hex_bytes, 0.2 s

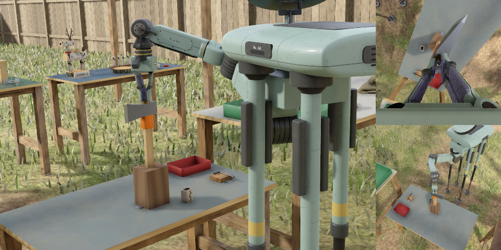R -171 360 1951, -1 100 0, -94 -1 33, 10. Base. Camera 784, -1 24 97, 100 4 0

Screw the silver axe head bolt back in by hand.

8008008007FF7F7D4FFFF800800800
